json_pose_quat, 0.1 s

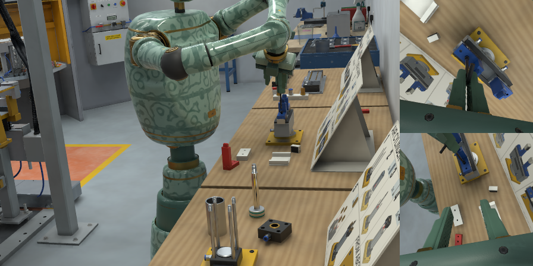R 493 -193 258, -26 56 -79, 97 15 -21, 42. L 443 -33 198, 3 3 -100, -73 69 0, 4. Base. Camera 1147 -1761 610, -49 82 -28, 87 49 -9
{"right": {"position": [0.493, -0.193, 0.258], "rotation": [0.300, -0.640, -0.696, -0.124], "gripper": 0.042}, "left": {"position": [0.443, -0.033, 0.198], "rotation": [0.017, -0.395, 0.918, 0.007], "gripper": 0.004}, "base": [0.000, 0.000, 0.000]}

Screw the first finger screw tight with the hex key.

{"right": {"rotation": [0.300, -0.641, -0.696, -0.124]}, "left": {"position": [0.443, -0.032, 0.190], "rotation": [0.017, -0.395, 0.918, 0.006], "gripper": 0.000}}
